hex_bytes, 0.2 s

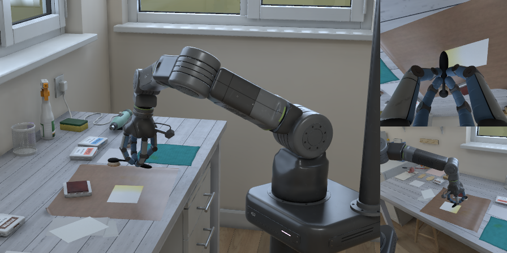R -162 664 1798, -16 98 7, -91 -12 -39, 13, tips 0 -16 145, 17 1 145, 1 13 145, -13 0 145. Camera 748, 0 30 96, 100 0 0

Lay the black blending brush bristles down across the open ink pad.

841A2A81F8167DD8F8FFF8008107F77DF8007F27F97D87EB81B7FE7EB
